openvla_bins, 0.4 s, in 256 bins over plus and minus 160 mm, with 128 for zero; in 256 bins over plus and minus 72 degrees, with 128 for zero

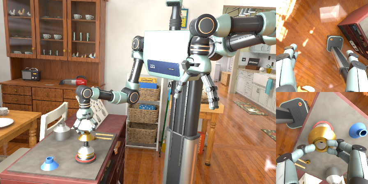R -291 229 1202, -2 97 23, -87 10 -48, 26, tips 0 -25 130, 12 18 131, -12 19 131. L 189 24 725, -6 97 22, -64 -20 74, 126, tips 0 75 145, 12 -74 147, -12 -74 147. Base. Camera 667, 5 -98 -21

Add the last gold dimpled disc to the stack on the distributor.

126 167 137 128 128 127 24 128 128 128 128 128 128 128 128 128 128 128 128 128 128 128 255 128 128 128 128 128 128 128 128 128 128 128 128
